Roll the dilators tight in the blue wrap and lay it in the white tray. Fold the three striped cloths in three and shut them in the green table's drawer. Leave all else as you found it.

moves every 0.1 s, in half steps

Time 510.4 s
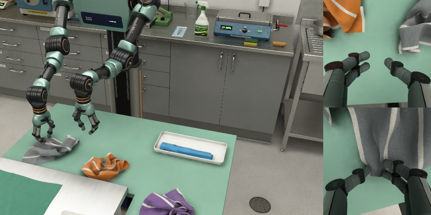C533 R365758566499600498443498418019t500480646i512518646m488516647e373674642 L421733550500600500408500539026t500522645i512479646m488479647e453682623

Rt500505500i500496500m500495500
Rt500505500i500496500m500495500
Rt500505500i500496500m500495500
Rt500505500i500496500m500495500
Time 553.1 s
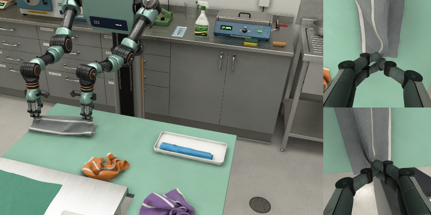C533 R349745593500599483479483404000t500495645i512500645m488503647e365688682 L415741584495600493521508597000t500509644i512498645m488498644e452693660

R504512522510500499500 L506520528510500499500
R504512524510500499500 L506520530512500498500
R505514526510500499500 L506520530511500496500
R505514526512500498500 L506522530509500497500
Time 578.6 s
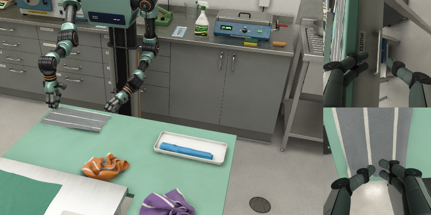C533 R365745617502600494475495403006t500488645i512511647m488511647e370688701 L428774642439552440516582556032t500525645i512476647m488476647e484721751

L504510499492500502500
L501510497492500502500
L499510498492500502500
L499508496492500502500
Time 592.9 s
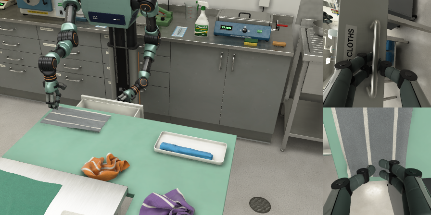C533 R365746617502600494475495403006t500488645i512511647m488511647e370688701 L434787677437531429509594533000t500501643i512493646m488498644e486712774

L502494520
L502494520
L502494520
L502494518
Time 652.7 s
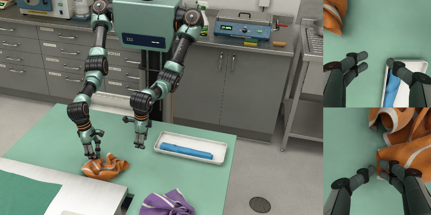C533 R431757535525597493473500404005t500488645i512511646m488511646e424688618 L483740538501599514527486595034t500526646i512475647m488475647e510699603

R501498504
hold
hold
R501498504m500500501
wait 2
R497500505
R492500509
R485500517
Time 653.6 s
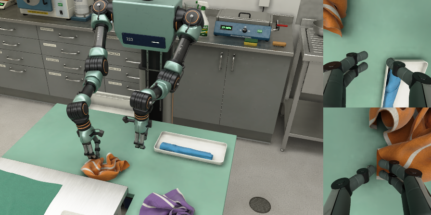C533 R430757535525597493473500404005t500488645i512511646m488510647e424689618 L483740538501599514527486595034t500526646i512475647m488475647e510699603

R473502527502500499500
R463504535504500501500
R458506538504500501500
R456508539504500501500m500502501
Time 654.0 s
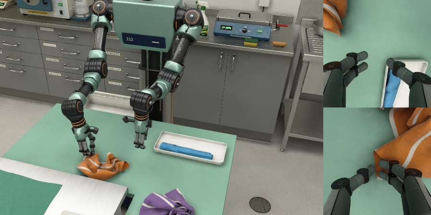C533 R423757542524597495473501404004t500488645i512511646m488509646e422695623 L483740538501599514527486595034t500526646i512475647m488475647e510699603

R454508540504500501500
R456510539507500502500m500504501
R458510538m500504502
R467510534504500501500m500505502
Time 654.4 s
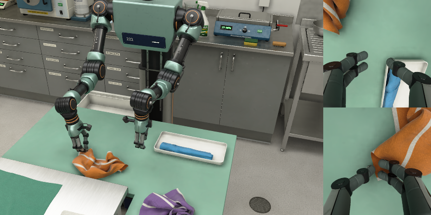C533 R415757547523597497473503404004t500488645i512511646m488508645e418699627 L483740538501599514527486595034t500526646i512475647m488475647e510699603

R477508526m500506503
R486508517m500507503
Rm500507504
Rm500508504
hold
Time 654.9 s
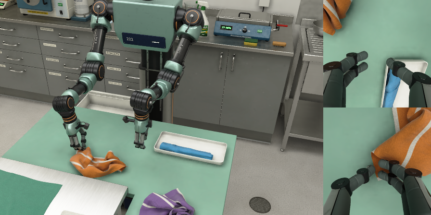C533 R412757550523597497473504404004t500488645i512511646m488508645e416701630 L483740538501599514527486595034t500526646i512475647m488475647e510699603

Rm500509504
L498498501t500491500i500509500m500509500
Rm500510505 L496498499501500502500t500487500i500513500m500513500
L489498499499500504500t500488500i500513500m500513500
Rm500511505 L483500499499500504500t500493498i500507498m500507498
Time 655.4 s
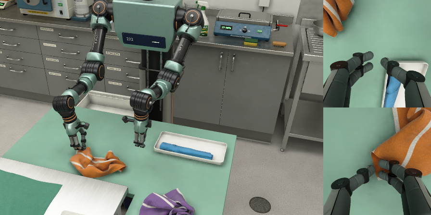C533 R412757550523597498473504404004t500488645i512511646m488509646e416701629 L482740538499599514527487595013t500515646i512485647m488485647e510698603

R497510505 L475502500500498508500t500497499i500504499m500504499
Rm500512505 L466502498501498510500t500499500
L461506497500498513500
Rm500513505 L459508496498500515500
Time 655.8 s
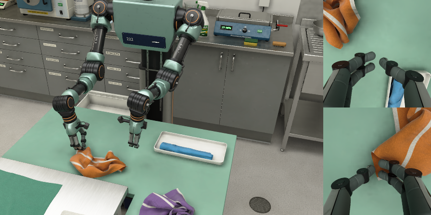C533 R412757550523597498473504404004t500488645i512511646m488509646e416701629 L474741537491599514527489596007t500512645i512489646m488489646e508697602

L459510496500498515500
Rm500514505 L458512494500498515500
L458512494498498515500
Rm500515505 L459514496498498515500
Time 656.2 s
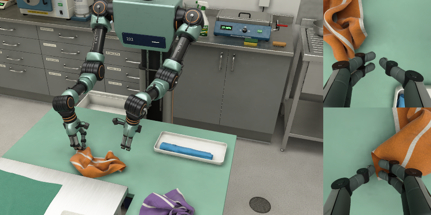C533 R412757550523597498473504404004t500488645i512511646m488509646e416701629 L466743536481597514527491596006t500512645i512489646m488489646e508696601

R497510505502500499500 L459516496500498515500
L460518494500500513500
Rm500515505 L460520494499500511500
Rm500515505 L460522494501500510500
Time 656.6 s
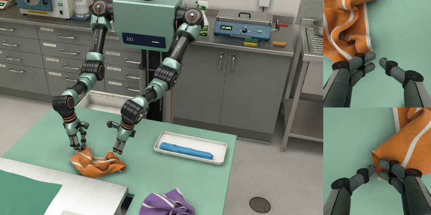C533 R412757550523597498473504404005t500488645i512511646m488510646e416701629 L456748535472595514527494596006t500512645i512489646m488489646e506693599

L467526496501498510500
Rm500516505 L478528496500498508500
L489528499499500504500
L496524501
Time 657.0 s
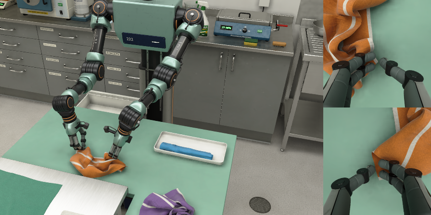C533 R412757550523597498473504404005t500488645i512511646m488511646e416701629 L452753534467593514527495596006t500512645i512489646m488489646e506690597

L499518503
L501512502
L500506500
hold
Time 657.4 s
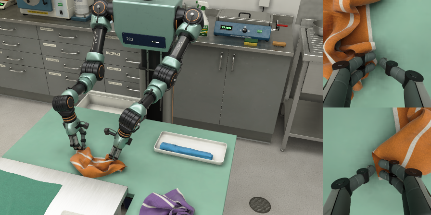C533 R412757551523597498473504404005t500488645i512511646m488511646e416701629 L452756534467593514527495596006t500512645i512489646m488489646e506690597

Rm500516505
hold
hold
Rm500516506
hold
L498502501
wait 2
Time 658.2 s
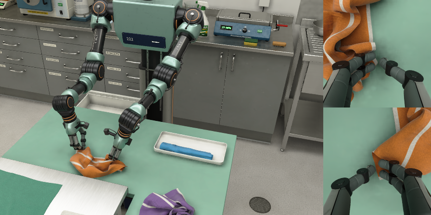C533 R412757551523597498473504404005t500488645i512511646m488511647e416701629 L452757534467593514527495596006t500512645i512489646m488489646e506689596

hold
Rm500516505
Lm500499501
hold
L499502503
Rm500516504
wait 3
L501502502m500498501
Rm500515505 L503502503
L508502506502500499500
